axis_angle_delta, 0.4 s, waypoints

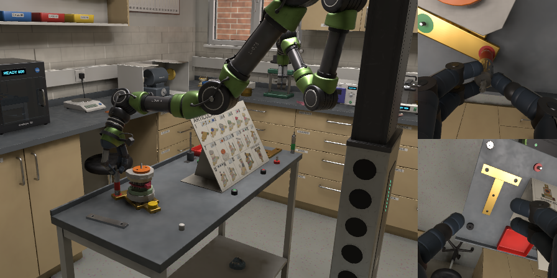R 388 -457 333, 0 0 -100, -42 91 0, 48, tips 0 -33 145, 12 32 147, -12 32 146. L 628 372 110, 0 -3 -100, -2 100 -3, 7, tips 0 12 144, 12 -13 146, -12 -12 146. Base. Camera -280 1204 590, 52 -81 -29, -84 -54 2

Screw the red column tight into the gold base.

right position: -2.5 -0.6 -5.3; rotation: 0.16 0.08 -0.98 3.1; gripper: 4.9; thumb: 0.0 0.0 0.0; index: 0.0 0.0 0.0; middle: 0.0 0.0 0.0
left position: -0.1 0.0 0.7; gripper: 1.1; thumb: 0.0 0.3 0.0; index: 0.0 -0.2 0.0; middle: 0.0 -0.2 0.0
base: 0.0 0.0 0.0
